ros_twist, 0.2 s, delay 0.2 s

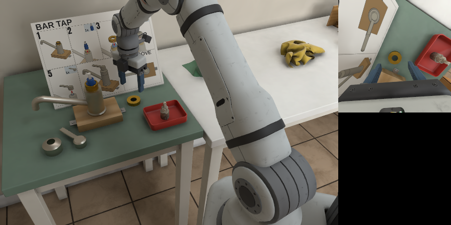R 495 -444 80, 0 0 -100, -93 37 0, 72. Base. Camera 162 355 687, 18 -74 -65, -97 -24 0

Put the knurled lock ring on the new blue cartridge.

twist: {linear: {x: -0.001, y: 0.000, z: -0.005}, angular: {x: -0.02, y: -0.03, z: 0.03}}
gripper: {position: 0.072}
cmd_vel: {linear: {x: 0.000, y: 0.000}, angular: {z: 0.00}}
